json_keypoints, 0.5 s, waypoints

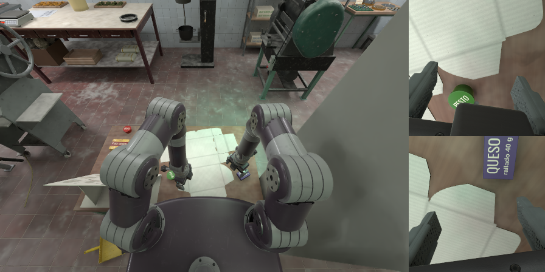R 363 -175 111, 8 1 -100, -76 -65 -6, 94. L 303 100 112, 7 -2 -100, -94 32 -7, 94. Base. Head 0 54. Camera 19 -4 911, 58 0 -81, 0 -100 0
{"right": {"points": [353.9, -175.9, 230.4, 406.4, -138.1, 114.3, 319.7, -211.9, 107.2]}, "left": {"points": [295.0, 102.6, 231.4, 249.4, 118.5, 107.6, 356.9, 81.7, 115.7]}, "base": [0.0, 0.0, 0.000], "head": [0.000, 0.949]}

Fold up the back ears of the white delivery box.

{"right": {"points": [352.4, -174.9, 230.7, 405.6, -137.6, 114.8, 318.7, -211.0, 107.4]}, "left": {"points": [293.8, 103.7, 231.5, 248.4, 119.3, 107.6, 355.9, 82.5, 116.0]}, "base": [126.4, -0.9, -0.002], "head": [-0.002, 0.949]}
